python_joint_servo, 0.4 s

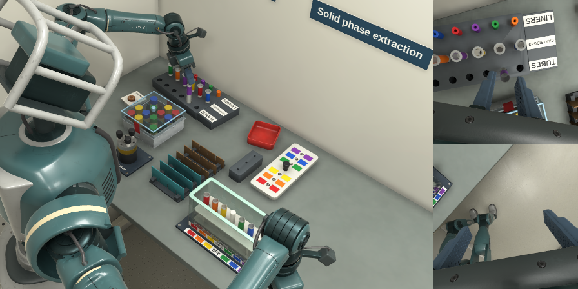R joints 103 77 -83 110 -80 108 -145, 381 -380 277, 0 0 -100, 0 -100 0, 110. L joints 110 77 -121 82 -85 64 6, 487 529 134, 26 1 -97, 3 -100 0, 30. Torso joints 442. Base. Camera 59 -855 1188, 27 68 -68, 95 -32 6
right.servo_j([1.799, 1.343, -1.441, 1.923, -1.399, 1.882, -2.532])
right.gripper.move(0.110)
left.servo_j([1.921, 1.339, -2.108, 1.433, -1.488, 1.125, 0.101])
left.gripper.move(0.030)
torso.move(0.442)
base.move(0.000, 0.000, 0.000)

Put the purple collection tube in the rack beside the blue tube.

left.servo_j([1.865, 1.326, -2.117, 1.420, -1.483, 1.060, 0.100])
